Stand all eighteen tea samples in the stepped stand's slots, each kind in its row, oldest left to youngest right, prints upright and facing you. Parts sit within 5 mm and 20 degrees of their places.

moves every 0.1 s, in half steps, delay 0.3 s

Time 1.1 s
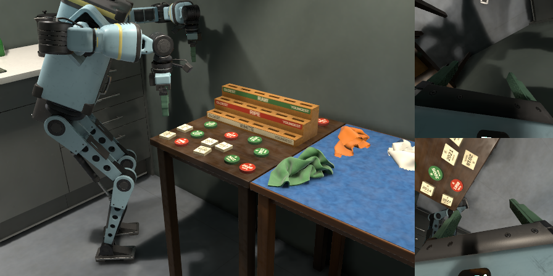C525 R461624577501600500507500400110e388557555 L477627755500600500493500600110e437580821

hold
B500499500
B498497500
B496493501
B494489502
B493486502
B491483502
B490480503
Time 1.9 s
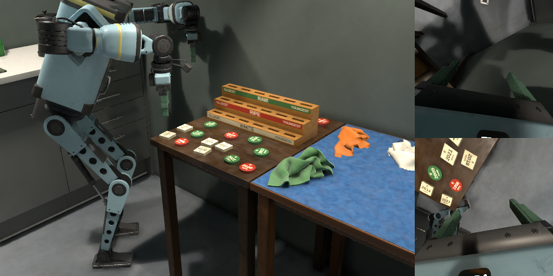C525 R460624576501600499507499400110e387557553 L476627754500600500492500600110e436580820

B488477504
B487475504
B485472504
B484469505
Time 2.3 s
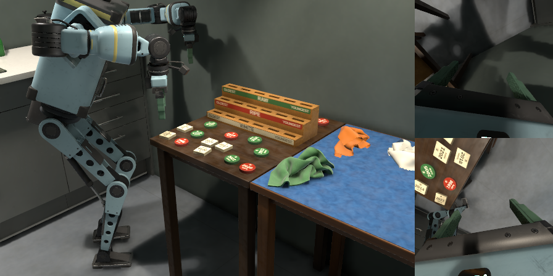C525 R458624570501600500508499400110e385557546 L473627748500600500492500600110e432580813

B483467505
B482466505
B481464505
B481463506
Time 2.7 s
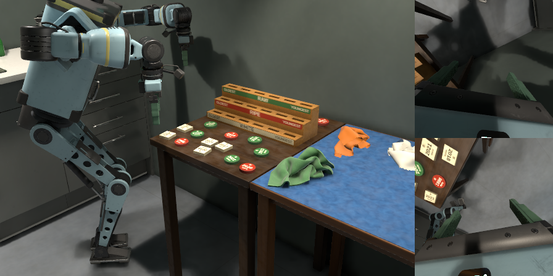C525 R454624558501600500509499400110e382557534 L467627737500600500490500600110e425580801

B480462506
B480461506
B480460506
B480460506
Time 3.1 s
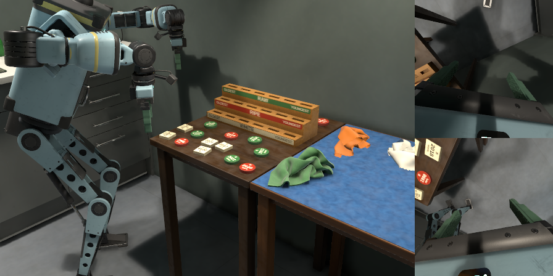C525 R450624546501600500511500401110e378557518 L460627724500600500489500599110e417580786

B479461506
B480462505
B480462505
B481463505
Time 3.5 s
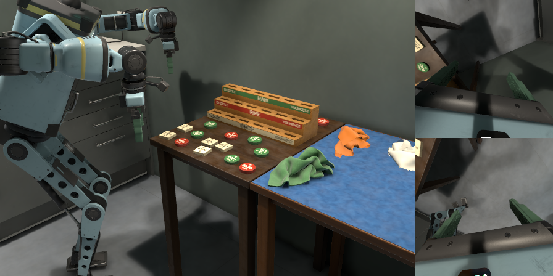C525 R445624527501600500513500401110e374557501 L452627706500600500487500599110e408580769

B482465506
B483466505
B483468505
B484471504
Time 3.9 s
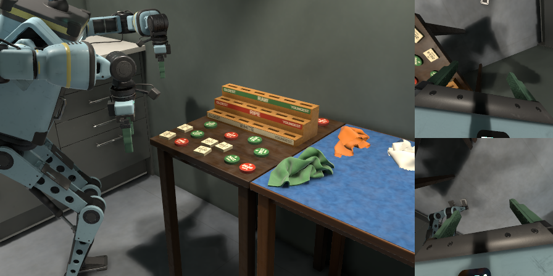C525 R441624512501600500514500401110e370557484 L444627690500600500485500599110e399580753

B486473504
B488476504
B489479504
B490481503
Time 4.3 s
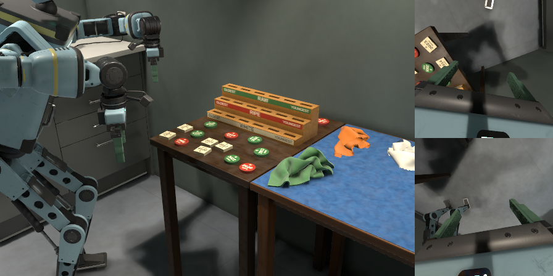C525 R437624498501600500516500401110e367557469 L438627677500600500484500599110e392580739

B492484502
B494488501
B495492501
B497495501
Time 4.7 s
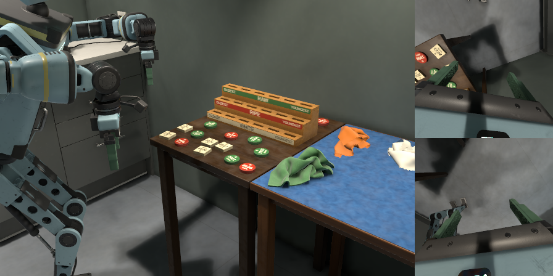C525 R436624490501600500517500401110e365557460 L435627669500600500483500599110e388580729

hold
B503497501
B507494501
B511490502
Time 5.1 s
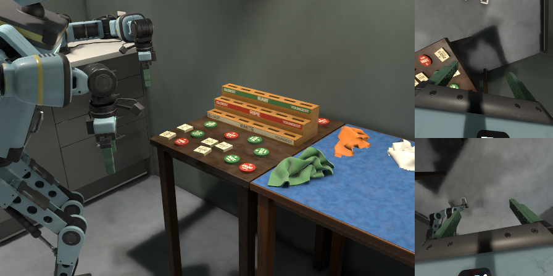C525 R434624485501600500517500402110e364557455 L433627664500600500483500598110e386580725

B515486502
B519481503
B523478504
B526475505
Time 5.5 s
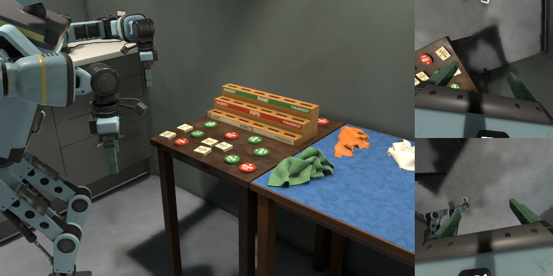C525 R437624484501600500518499402110e368557454 L435627663500600500482500598110e388580724

B530472505
B533469505
B535467505
B537466506
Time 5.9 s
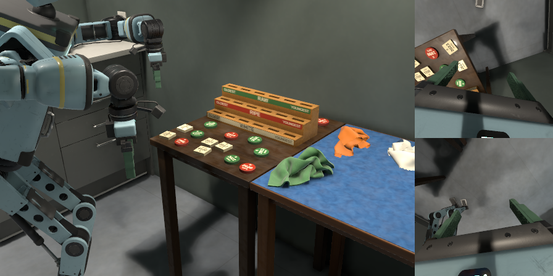C525 R448624479501600500519500402110e380557447 L444627657500600500481500598110e398580717

B539464507
B540463507
B541462507
B541462506
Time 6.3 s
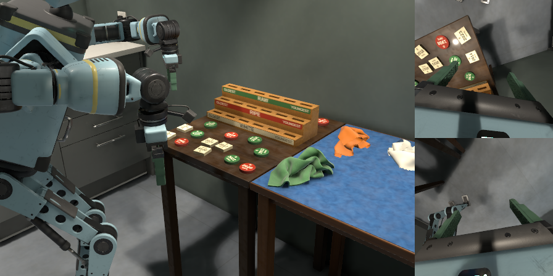C525 R469624469501600500520500402110e400557437 L462627647500600500480500598110e413580707

B541462506
B540462507
B539463507
B538465506
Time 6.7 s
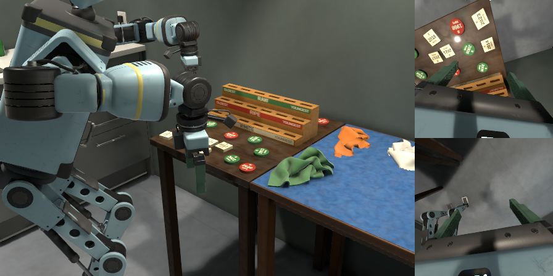C525 R492624459501600500522500403110e424557425 L481627637500600500477500597110e431580696

B536467506
B533469506
B530472505
B527475504
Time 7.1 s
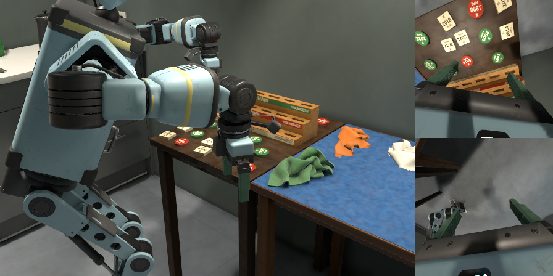C525 R514624449501600500524500403110e447557415 L500627627500600500476500597110e449580685

B524478504
B520481503
B516485503
B512489502
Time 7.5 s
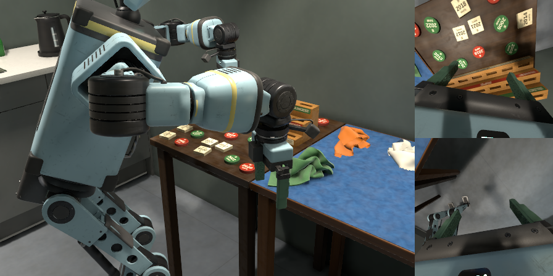C525 R532624442501600500526500403110e465557407 L515627620500600500474500597110e463580677

B507493501
B503497500
hold
hold
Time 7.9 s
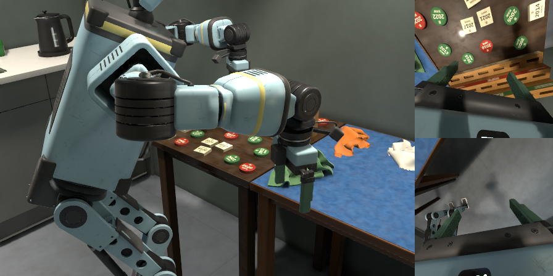C525 R542624439500600500527500404110e475557402 L523627616500600500473500596110e471580673

hold
hold
L489508505500504500500
L475516509501512502500
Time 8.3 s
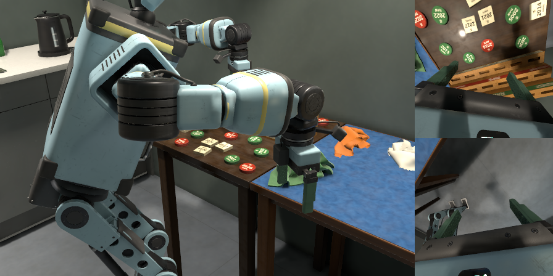C525 R542624438501600500527500404110e476557402 L524627616500600500473500596110e472580672

L465520515502524503500
L463520516503538505460
L463520516503550505460
L464518514504558507460
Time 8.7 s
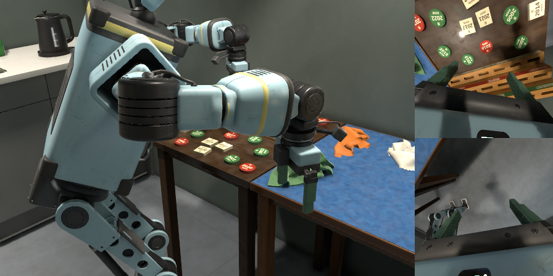C525 R543624438501600500527500404110e476557402 L521629617499600500477500597110e470581674

L464516514504562510466
L468516513502564511500
L473514513502562511500e486496509
L474512512502562511500
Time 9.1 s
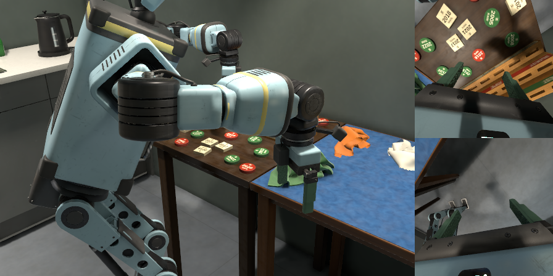C525 R543624438501600500527500404110e476557402 L513633620496600504512497599082e464583677

L476510511500562512500
L476510511499562513500
L476512511499562513500
L478512509499562513500
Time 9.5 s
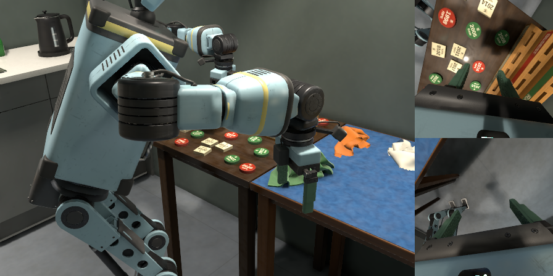C525 R543624438501600500527500404110e476557402 L508635623492599507551498586062e462583678

L478510509497562514500
L478508509497562514500e493492504
L479510508495562515500
L479510508495560515500
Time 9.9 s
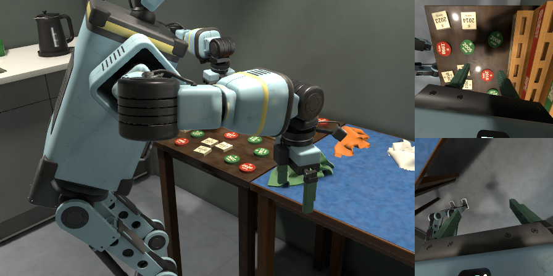C525 R543624438501600500527500404110e476557402 L502638625487598512587506549062e460584679

L478510509495560518500
L478508509495560518500
L479510508493560519500
L479510508493560519500
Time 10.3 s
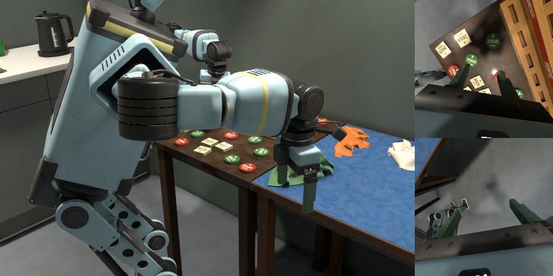C525 R543624438501600500527500404110e476557402 L497640627483597516598517504062e459583679

L479510508491560520500
L479510508491560520500
L479510508490560518500e495494503
L478510509490560521500
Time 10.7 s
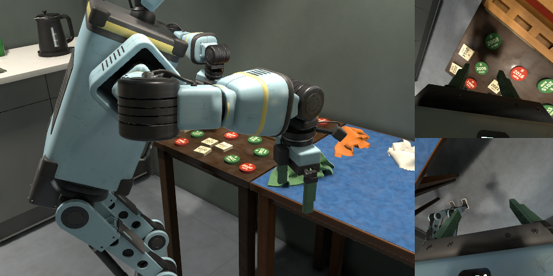C525 R543624438501600500527500404110e476557402 L493642629478595520587529460062e458584679

L478510509488558522500
L478512509488558522500
L479512511488558522500
L478512509487556525500
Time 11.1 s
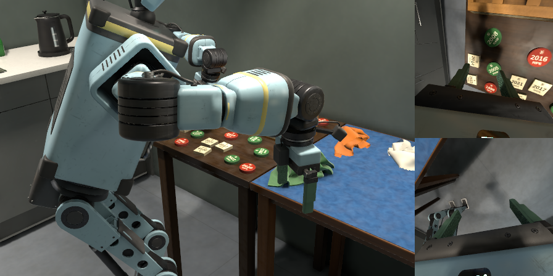C525 R543624438501600500527500404110e476557402 L488644631474593525556536425062e457584680

L478514509487556525500e503486501
L478516509484556524500e503482501
L476516511484556524500
L473518510484556527500
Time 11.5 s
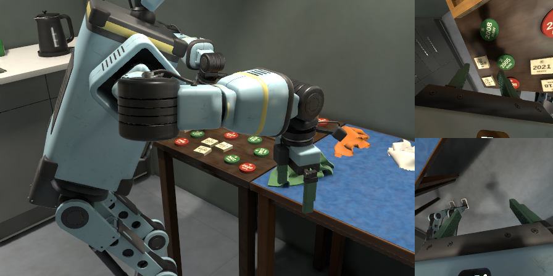C525 R543624438501600500527500404110e476557402 L483647634469591529513534407062e456585680

L471522511484556527500
L471526511483552525500
L473530510486544523500
L478532509488536519500
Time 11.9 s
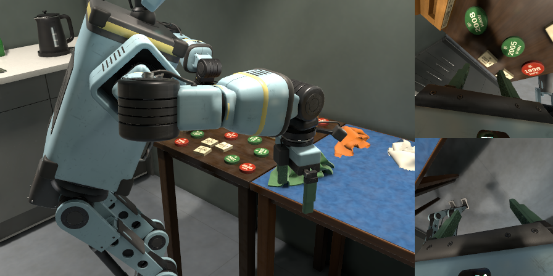C525 R543624438501600500527500404110e476557402 L478651636465588532467521408062e455584681

L484532508491524513500
L490528504494514506500
L494520502
L498512501498502501500
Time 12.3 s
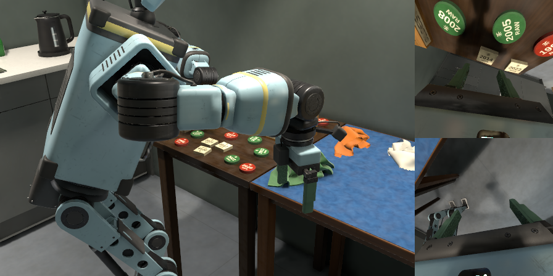C525 R543624438501600500527500404110e476557402 L472657638461585536436503423062e454587681

hold
hold
hold
hold
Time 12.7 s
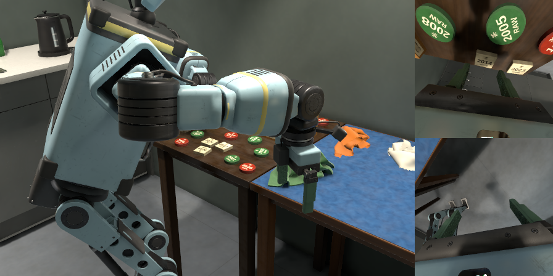C525 R543624438501600500527500404110e476557402 L471661639461585536431499428062e453588681

hold
L498514501502500499500
L498526501503502498500
L498530501e507508496
L501526502e507506496
L500520500e504502500
